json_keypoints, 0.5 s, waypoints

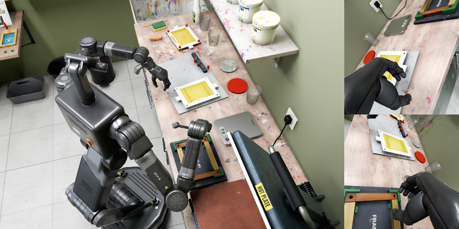R 299 -362 142, 0 0 -100, 91 42 0, 39, tips 15 20 124, 21 74 125, 4 74 125, -12 74 122, -27 76 109. L 442 30 103, -1 -1 -100, -33 94 -1, 39, tips 15 -20 125, 24 -73 126, 6 -74 125, -10 -41 66, -22 -39 60. Base. Camera -369 -864 1383, 43 44 -79, 67 -75 -5
{"right": {"points": [298.9, -361.9, 261.9, 272.3, -374.0, 141.9, 325.7, -349.3, 142.0], "thumb": [15.2, 19.8, 124.1], "index": [21.0, 73.6, 125.1], "middle": [4.1, 73.7, 125.1], "ring": [-12.4, 74.1, 121.7], "little": [-27.5, 76.4, 109.2]}, "left": {"points": [442.8, 31.0, 223.4, 432.1, 57.5, 103.2, 451.7, 2.1, 103.6], "thumb": [15.2, -19.9, 124.8], "index": [24.1, -73.4, 125.6], "middle": [5.9, -74.0, 125.5], "ring": [-9.8, -40.6, 66.3], "little": [-21.6, -39.4, 59.6]}, "base": [0.0, 0.0, 0.000]}

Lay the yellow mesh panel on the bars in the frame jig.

{"right": {"points": [298.9, -361.8, 261.8, 272.4, -374.1, 141.8, 326.0, -349.3, 141.9], "thumb": [15.4, 19.7, 124.2], "index": [20.9, 74.3, 125.4], "middle": [4.1, 74.1, 125.1], "ring": [-12.4, 74.0, 121.7], "little": [-27.4, 76.1, 109.1]}, "left": {"points": [442.9, 31.0, 223.4, 432.1, 57.7, 103.2, 451.8, 2.0, 103.6], "thumb": [14.9, -19.3, 124.8], "index": [24.1, -74.0, 125.5], "middle": [5.9, -74.8, 125.4], "ring": [-9.8, -40.6, 66.4], "little": [-21.3, -39.5, 59.7]}, "base": [0.0, -0.9, 0.035]}
